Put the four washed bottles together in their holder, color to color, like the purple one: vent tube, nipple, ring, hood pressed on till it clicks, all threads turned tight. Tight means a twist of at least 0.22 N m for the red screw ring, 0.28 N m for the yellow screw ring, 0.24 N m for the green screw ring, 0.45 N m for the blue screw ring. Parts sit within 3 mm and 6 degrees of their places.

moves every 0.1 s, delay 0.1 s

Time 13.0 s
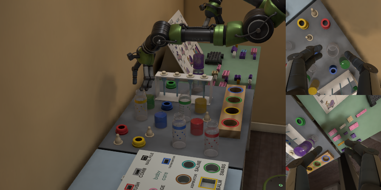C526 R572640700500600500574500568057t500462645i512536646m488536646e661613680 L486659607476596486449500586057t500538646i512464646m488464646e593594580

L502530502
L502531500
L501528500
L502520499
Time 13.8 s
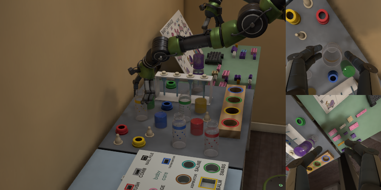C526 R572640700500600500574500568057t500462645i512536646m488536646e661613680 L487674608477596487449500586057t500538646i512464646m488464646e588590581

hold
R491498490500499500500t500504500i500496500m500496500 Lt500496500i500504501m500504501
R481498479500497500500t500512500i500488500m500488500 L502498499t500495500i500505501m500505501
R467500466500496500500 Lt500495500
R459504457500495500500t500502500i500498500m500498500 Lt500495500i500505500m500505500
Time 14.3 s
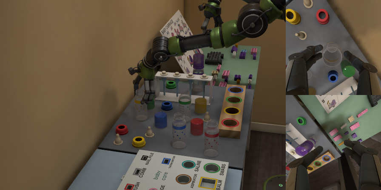C526 R570640698500600500573500568049t500466645i512533646m488533646e659612680 L487674608477596487449500586051t500535646i512466647m488466647e588590581

R454506451500494500500t500506499i500495499m500495499 Lt500495500i500506500m500506500
R452507449500493500500t500501500i500499500m500499500 Lt500498500
R452507448500493501500t500505499i500495499m500495499 Lt500497499i500502499m500502499
R453508449500494501500t500501501i500498501m500498501 L503496499t500493498i500504499m500504499
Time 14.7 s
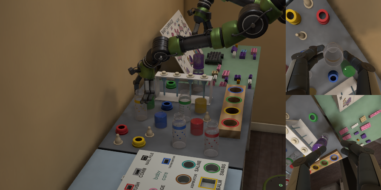C526 R556642683501600500568499573035t500474645i512526646m488526646e649609678 L487674608477596487449500586044t500532646i512470647m488470647e588590581

R454511449500494501500t500502500i500498500m500498500 L506484499t500488497i500507498m500507498
R454514449500494501500t500500501i500500501m500500501 L512469499t500488497i500509498m500508498
R456519450500494501500 L522455498m500509498
R458523453500494501500 L533447497i500510498
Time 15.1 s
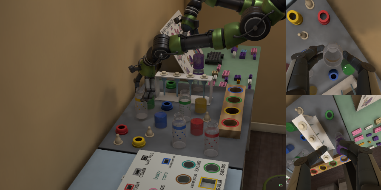C526 R540646666501600500563499578031t500475645i512524646m488524646e637603674 L488670608477596487449500586043t500530645i512470647m488470647e592593580

R467529462 L542444496
R476531473500497501500 L546444495499501500500
R487526485 L550447495
R495517494 L553451496499501500500
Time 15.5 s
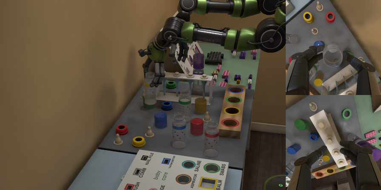C526 R528654652501600501559499581032t500475646i512524647m488524647e625595669 L499653607476596487449499586042t500530645i512470647m488471647e606603577

L558457497
R502503501 L562465496
L566476496500501500500
L569486495
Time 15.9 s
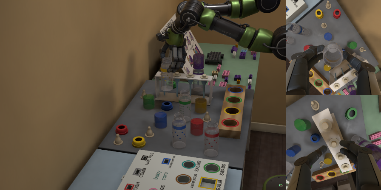C526 R526659650500600501558499581032t500475646i512524647m488524647e623593668 L517638606476596487450500587042t500530645i512470647m488471647e619610575

L570499496
L570508496500501499500
L569517496
L567523496500502499500
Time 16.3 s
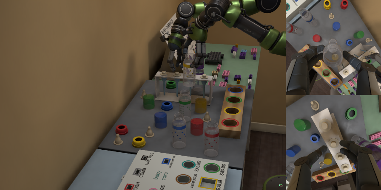C526 R526659650500600501558499581032t500475646i512524647m488524647e623593668 L539636604475596487451499587042t500530645i512470647m488471647e638615570

L565528496
R501499500 L564532497
L562535497500501500500
L559537497
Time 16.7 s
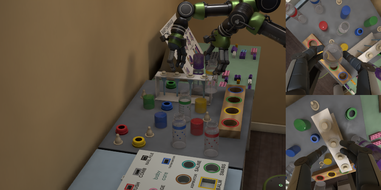C526 R526659650500600501558500581032t500475646i512524647m488524647e623593668 L561645603475596488453499588042t500530645i512470647m488471647e659615562

L548538497500501500500
L535537498
L520529499
L510518500
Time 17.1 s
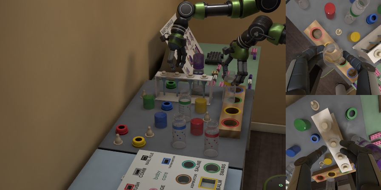C526 R526659650500600501558500581032t500475646i512524647m488524647e623593668 L577657603475596488453499588042t500530645i512470647m488471647e674612552

L504509500
hold
hold
hold
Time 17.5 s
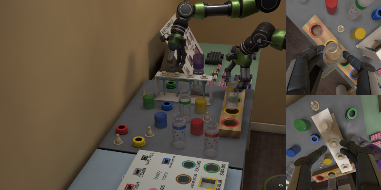C526 R526659650500600501558500581032t500475646i512524647m488524647e622593668 L579662603475596488453499588042t500530645i512470647m488471647e676611551

R502511500499500500500 L501513498499500499500
R503521499 L501527497
R503521500 L501533497
R502512500 L501528498
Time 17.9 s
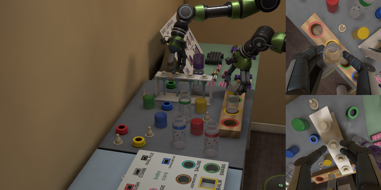C526 R527663650500600500558500581032t500475646i512524647m488524647e622593668 L579667602476596487453501588042t500530645i512470647m488471647e676611551

R502504500 L501517499500500500500
hold
L502502500
hold
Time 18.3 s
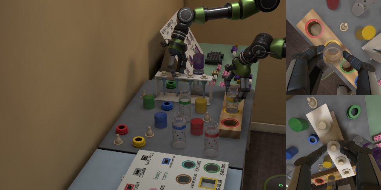C526 R527665650500600500558500581032t500475646i512524647m488524647e622593668 L579672602476596487453501588042t500530645i512470647m488471646e676611551

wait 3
R500499501
hold
R499499501
hold
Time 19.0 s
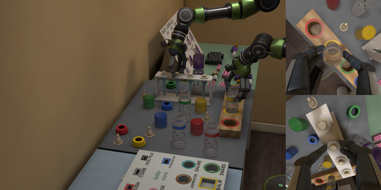C526 R527665650500600500558500581032t500475646i512524647m488524647e622592668 L579672602476596487453501588042t500530645i512470647m488471646e676611551

hold
hold
R502499499t500505500i500495500m500495500 L502500500t500493499i500507499m500507499
Ri500494500m500494500 L502499500t500498500i500503500m500502500
